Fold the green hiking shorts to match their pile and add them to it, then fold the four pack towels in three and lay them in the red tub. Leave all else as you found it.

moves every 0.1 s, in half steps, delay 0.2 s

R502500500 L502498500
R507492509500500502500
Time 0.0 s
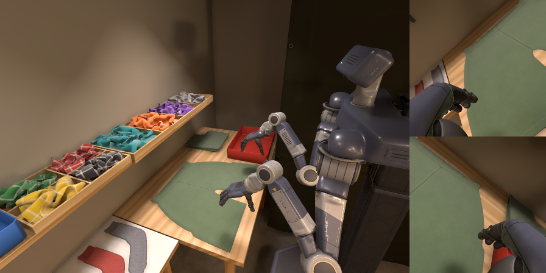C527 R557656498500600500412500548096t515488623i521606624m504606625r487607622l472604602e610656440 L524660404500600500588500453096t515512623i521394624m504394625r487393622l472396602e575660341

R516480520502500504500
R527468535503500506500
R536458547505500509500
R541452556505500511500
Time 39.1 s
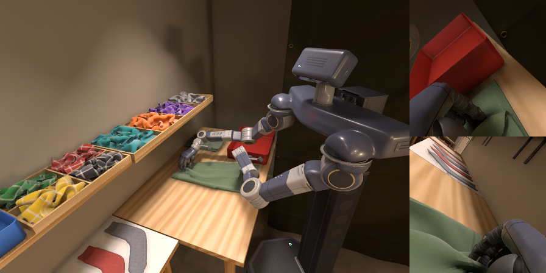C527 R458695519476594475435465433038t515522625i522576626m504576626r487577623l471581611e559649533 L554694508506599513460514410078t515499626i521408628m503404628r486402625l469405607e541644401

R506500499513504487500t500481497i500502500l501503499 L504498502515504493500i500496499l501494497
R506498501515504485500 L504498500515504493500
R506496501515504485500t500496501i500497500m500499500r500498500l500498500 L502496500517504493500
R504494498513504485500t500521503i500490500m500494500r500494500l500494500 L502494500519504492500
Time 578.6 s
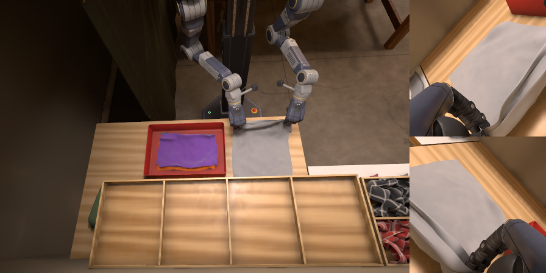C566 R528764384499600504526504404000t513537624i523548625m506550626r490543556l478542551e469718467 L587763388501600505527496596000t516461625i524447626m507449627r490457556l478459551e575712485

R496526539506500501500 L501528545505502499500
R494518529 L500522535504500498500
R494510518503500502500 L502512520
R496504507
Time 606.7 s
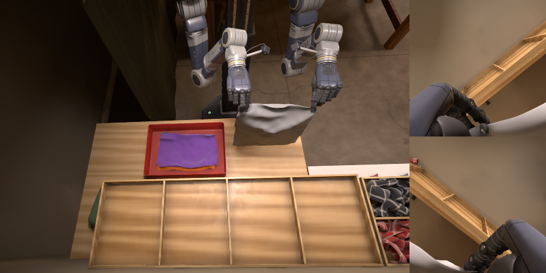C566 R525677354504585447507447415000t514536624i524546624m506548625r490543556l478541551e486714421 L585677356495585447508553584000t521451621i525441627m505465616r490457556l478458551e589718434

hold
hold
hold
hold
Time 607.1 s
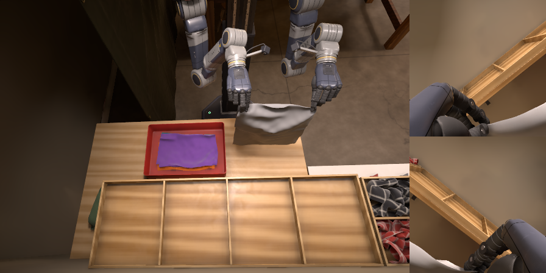C566 R525677354504585447507447415000t514536624i524546624m506548625r490543556l478541551e486714421 L586677356495585447508553584000t521451621i525441627m505465616r490457556l478458551e589718434

hold
hold
R493492500496502500500 L496490500496502500500
R487486499491504499500 L489482498493504500500
R479486497489506498500 L483478497490506501500
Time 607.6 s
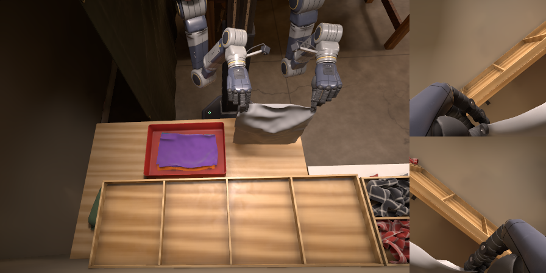C566 R525676354504585447506447416000t514536624i524546624m506548625r490543556l478541551e486714421 L585676356495585447508553584000t521451621i525441627m505465616r490457556l478458551e589718434

R470486496488506500500 L474478496487508502500
R456488495491506499500t507542477 L461482496490508501500
R446490496494506499500 L448486497493506500500
R443494499496506500500 L445488498495504501500
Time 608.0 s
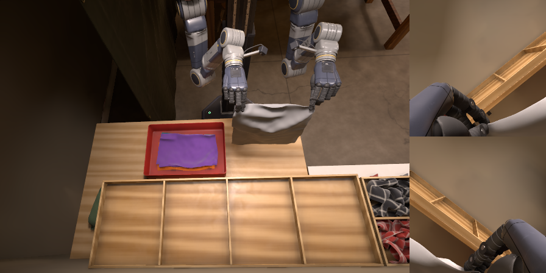C566 R519673352502580440503440420000t514536624i524546624m506548625r490543556l478541551e484716424 L581672354491580441512560579000t521451621i525441627m505465616r490457556l478458551e589718433

R441494498496506500500t507542476m497478485 L444488500
R442496501496504500500 L444490500497502501500
R443496502497504501500 L443496502496504500500
R443496502497504501500 L442498503
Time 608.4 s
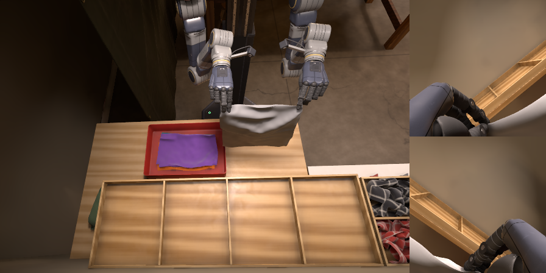C566 R506672351500578438499438422000t514536624i524547625m506548626r490543556l478541551e480717429 L569669353489578439514562577000t521451621i525441627m505465616r490457556l478458551e587717431

R442496503497506501500 L442498503497502501500
R442498503497506501500 L443498502496502502500
R442498503496504500500 L443498502497502501500
R444498504496504500500 L442498503497502501500
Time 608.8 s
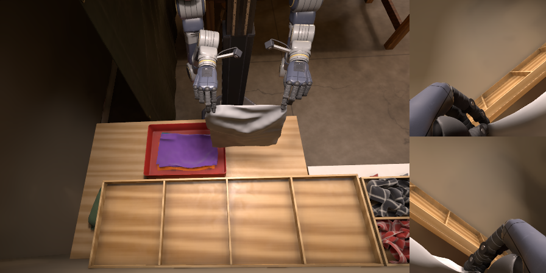C566 R493671351497577436497436423000t514536624i524547625m506548626r490543556l478541551e478719434 L556669353488577437515564575000t521451621i525441627m505465616r490457556l478458551e584717430

R444498504497504501500 L441498505497504501500
R444498504 L443498506
R443498506500502500500 L445498507
R444500509 L444500509
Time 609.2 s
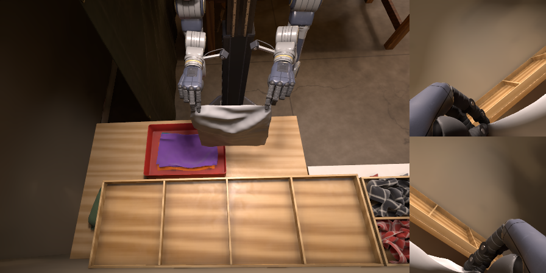C566 R481671351495576435495435424000t514536624i524547625m506548626r490543556l478541551e476719437 L543669353486576436516565574000t521451621i525441627m505465616r490457556l478458551e581716427

R444500509 L443500510
R445500512 L445500512
R444500513 L445500512
R445502514 L445500514
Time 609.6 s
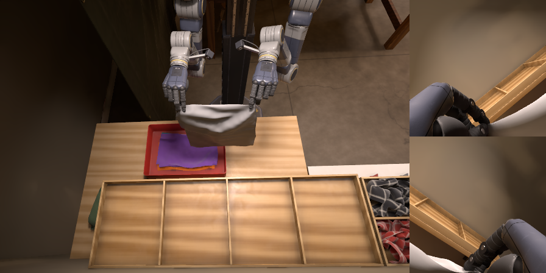C566 R468671352495576435494435424000t514536624i524547625m506548626r490543556l478541551e475719438 L530669354486576436516565574000t521451621i525441627m505465616r490457556l478458551e576714424

R445502514 L445502514
R447502515 L447502515
R446502517 L446502517
R447502520 L447504520
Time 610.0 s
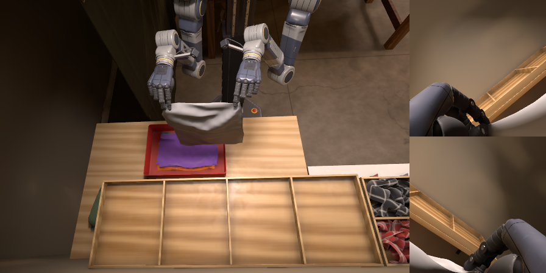C566 R455672355495576435494435424000t514536624i524547625m506548626r490543556l478541551e473719437 L517669357486576436516565574000t521451621i525441627m505465616r490457556l478458551e571712420

R447504520 L447504522
R448506521503500499500 L449504523502500501500
R451506524 L451508524503500499500
R458512529506502501500 L456514528505500499500
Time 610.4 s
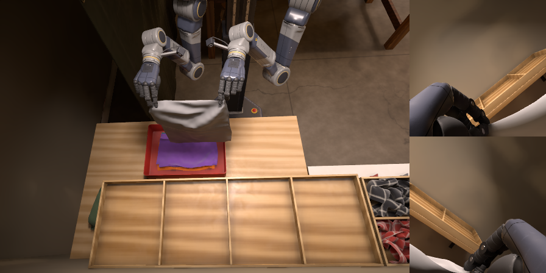C566 R443673359495576435494435424000t514536624i524547625m506548626r490543556l478541551e471719435 L505670361486576436516565574000t521451621i525441627m505465616r490457556l478458551e564710418

R464520530512502500500 L464520530511500497500
R473526530513500498500 L475526531513502498500
R483528529512500500500 L483530529513502498500
R490524524510500499500 L490526524508500498500
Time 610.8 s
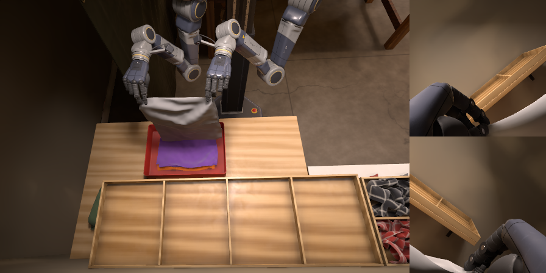C566 R433677365495580440493440420000t514536624i524547625m506548626r490543556l478541551e468718435 L495675366487580441517560578000t521450621i525441627m505465616r490457556l478458551e559708418

R493518519507500500500 L494518518505500499500
R498510511504500500500 L497510512
L501502505503500499500
hold
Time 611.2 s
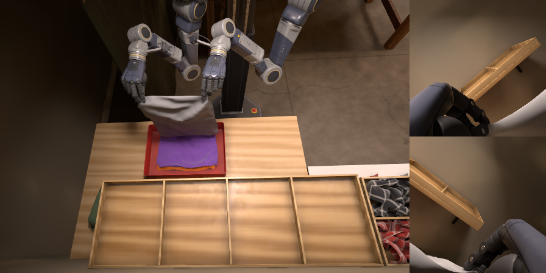C566 R430683369496584445493445417000t514536624i524547625m506548626r490543556l478541551e469718436 L493680371488583446518555581000t521450621i525441627m505465616r490457556l478458551e558708420

hold
hold
hold
hold
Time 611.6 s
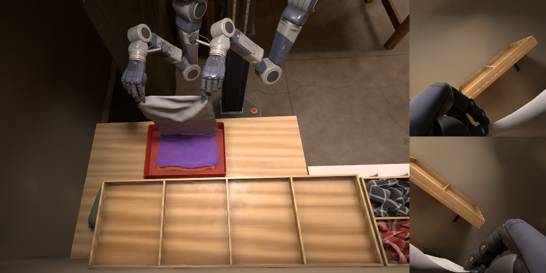C566 R430683369496584446493446416000t514536624i524547625m506548626r490543556l478541551e468718436 L493680371488584447519554582000t521450621i525441627m505465616r490457556l478458551e558708420

R505496503 L505498503
hold
L503498502
hold
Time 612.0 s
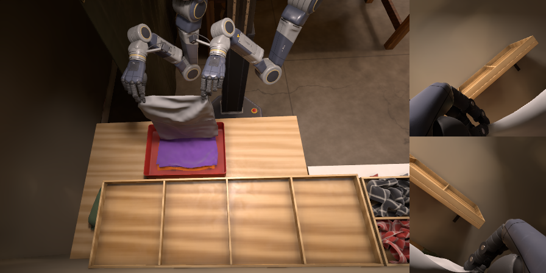C566 R431683369496584446493446416000t514536624i524547625m506548626r490543556l478541551e468718436 L493680371488584447519554582000t521450621i525441627m505465616r490457556l478458551e558708420

hold
hold
hold
hold
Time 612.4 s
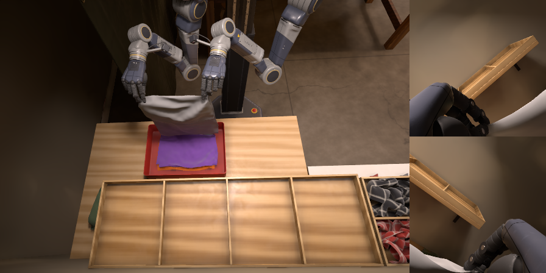C566 R431683369496584446493446416000t514536624i524547625m506548626r490543556l478541551e468718436 L493680371488584447519554582000t521450621i525441627m505465616r490457556l478458551e558708420

hold
hold
hold
hold
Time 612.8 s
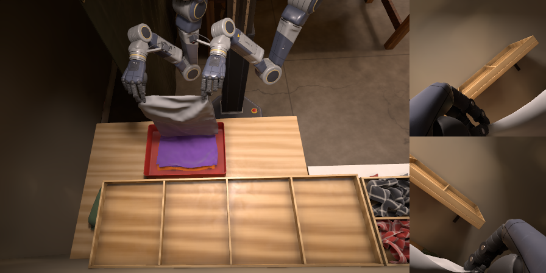C566 R431683369496584446493446416000t514536624i524547625m506548626r490543556l478541551e468718436 L493680371488584447519554582000t521450621i525441627m505465616r490457556l478458551e558708420

hold
R502508497503500499500 L502510497503500499500
R502518489507500500500 L503522490505500499500
R502528480512500500500 L504532481510500499500
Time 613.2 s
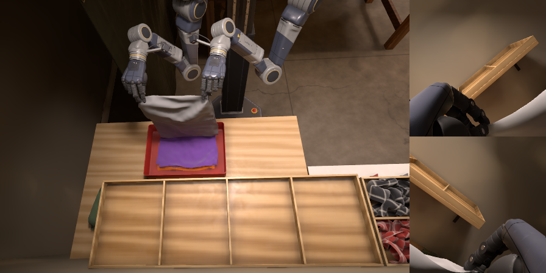C566 R431683369496584446493446416000t514536624i524547625m506548626r490543556l478541551e469718436 L493680371488584447519554582000t521450621i525441627m505465616r490457556l478458551e558708420

R502534473514500499500 L504538474513500498500
R502536469514500499500 L502540469513500498500
R501538466512500500500 L504540465511500497500e512500491
R501538463510500499500 L503538463511500497500
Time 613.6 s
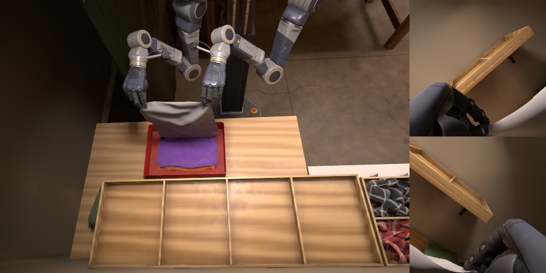C566 R431690364496589454493454411000t514536624i524547625m506548626r490543556l478541551e469718435 L493688366490588454519547586000t521450621i525441627m505465616r490457556l478458551e561709420

R504536461507500500500 L503536460510500499500
R505534459507500500500 L503536460507500500500i493530486
R503534460509502501500 L504534461507500500500
R503534460509502501500 L504534461508500498500
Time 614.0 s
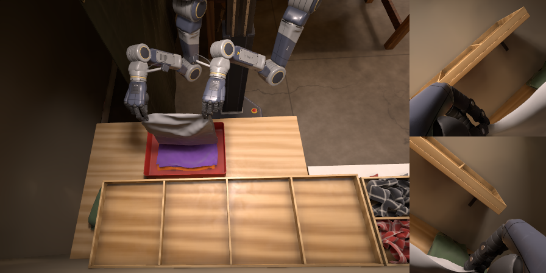C566 R431699355497592461493461408000t514536624i524547625m506548626r490543556l478541551e469718434 L493697357492592462520539590000t521450621i525441627m505465616r490457556l478458551e563709418

R503534460507500500500 L503536460508500498500
R503536460507500500500 L503536460507500500500
R502536462507500500500 L504536461505500499500
R505536464504500500500 L503538463505500499500
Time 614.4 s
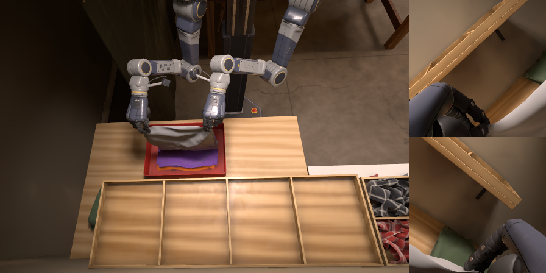C566 R431707346498595468493468406000t514536624i524547625m506548626r490543556l478541551e469717431 L494706348493595468521533592000t521450621i525441627m505465616r490457556l478458551e563708417

R504538465504500500500 L503538463505500499500
R502538464504500500500 L503538463504500500500
R502538462504500500500 L503538463504500500500
R503538463504500500500 L502540464505500499500
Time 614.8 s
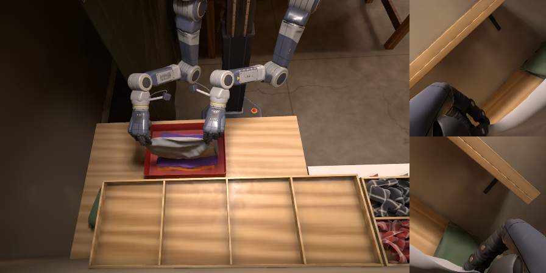C566 R431716337498596472493472404000t514536624i524547625m506548626r490543556l478541551e468717429 L494715339495596473521528594000t521450621i525441627m505465616r490457556l478458551e564707415

R502538464504502500500 L502538464505500499500
R503536467504502500500 L503536467504500500500
R504532470504500500500 L504532470504500500500
R504524477504500500500 L504526477
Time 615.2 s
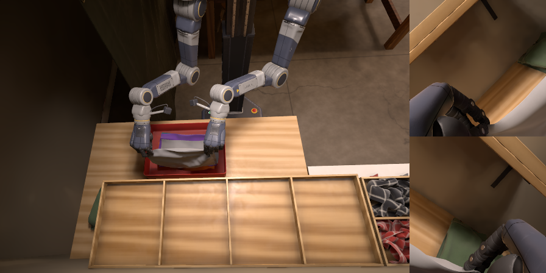C566 R431726329498597476492476403000t514536624i524547625m506548626r490543556l478541551e467716425 L494724330495597477521523595000t521450621i525441627m505465616r490457556l478458551e563705412

R502518485 L504518486502500501500
R501508494 L503510495
R502500501500500500500 L503500499500500500500
hold
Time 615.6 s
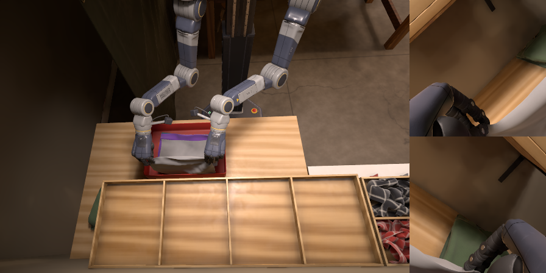C566 R432731324498598479492479402000t514536624i524547625m506548626r490543556l478541551e467715423 L495730325495598480521521595000t521450621i525441627m505465616r490457556l478458551e562704410

hold
hold
hold
hold
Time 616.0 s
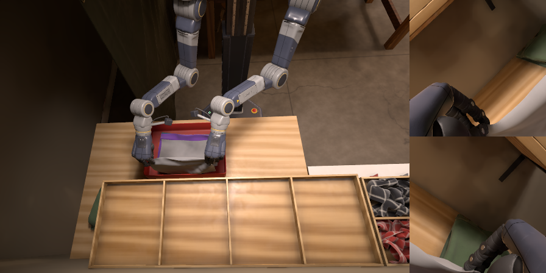C566 R432731324498598479492479402000t514536624i524547625m506548626r490543556l478541551e467715423 L495730325495598479521521595000t521450621i525441627m505465616r490457556l478458551e562704410

hold
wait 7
R503500511 L502502513
R503504523503500499500 L501506526503500499500
R501508533504500500500 L499512537505500499500
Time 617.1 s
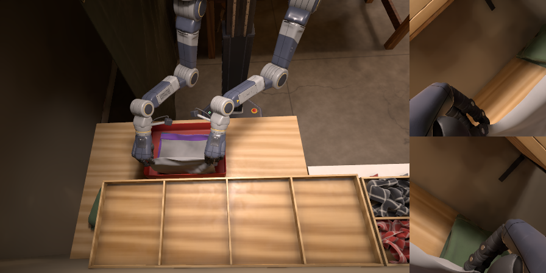C566 R432731324498598479492479402000t514536624i524547625m506548626r490543556l478541551e467715424 L495730326495598479521521595000t521450621i525441627m505465616r490457556l478458551e562704411

R500514539504500500500 L501516542505500499500
R500518544505500499500 L501520545505500499500
R502522548507500500500 L500524547505500499500
R500526547507500500500 L500528547505500499500
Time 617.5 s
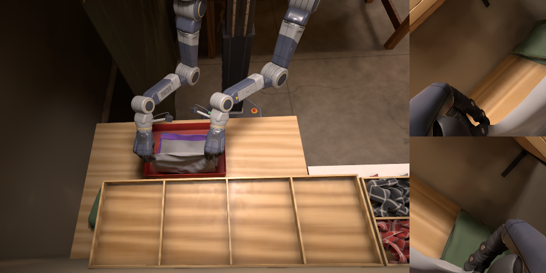C566 R432734331499598482492482402000t514536624i524547625m506548626r490543556l478541551e469717429 L494733334496598483521517596000t521450621i525441627m505465616r490457556l478458551e564707415

R500530544507500500500 L501530545505500499500
R501534538507500500500 L502536540508500498500
R500538535507500500500 L501540538508500498500
R500542532507500500500 L500544535505500499500
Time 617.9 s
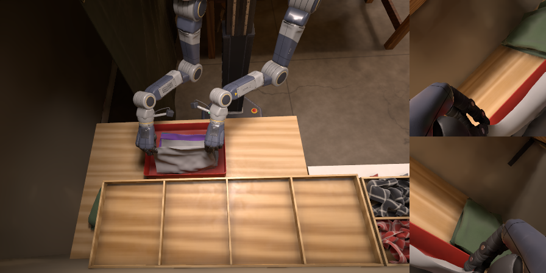C566 R431741341499599488492488401000t514536624i524547625m506548626r490543556l478541551e471719435 L494740344497599487522513597000t521450621i525441627m505465616r490457556l478458551e565711420

R502542529505500499500 L500546532505500499500
R502542529504500500500 L501544531505500499500
R501542531506500501500 L502542532505500499500
R501542533507500500500 L501542533505500499500
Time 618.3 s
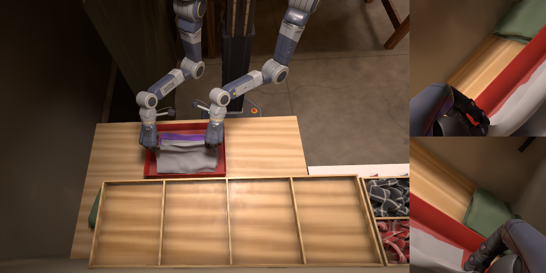C566 R431751348500600492492492401000t514536624i524547625m506548626r490543556l478541551e474720440 L494750351499600492522508597000t521450621i525441627m505465616r490457556l478458551e567713424

R501540533507500500500 L500540535507500500500
R500536535507500500500 L501538538507500500500
R500534539510500499500 L502536540510500499500
R501530538510500499500 L500532539511500497500
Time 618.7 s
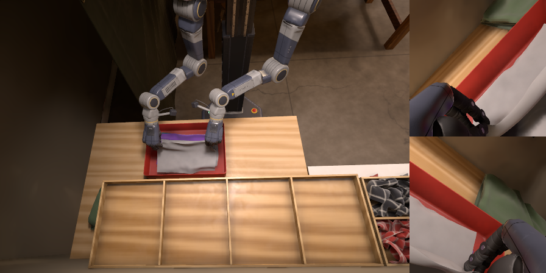C566 R431760355500600498492498400000t514536624i524547625m506548626r490543556l478541551e476720444 L493759358500600497522503598000t521449621i525441627m505465616r490457556l478458551e568714427

R500526535510500499500 L499528537511500497500
R502520529509500501500 L501522531
R501512522506500501500 L502514524505500499500
R502506513 L501506514
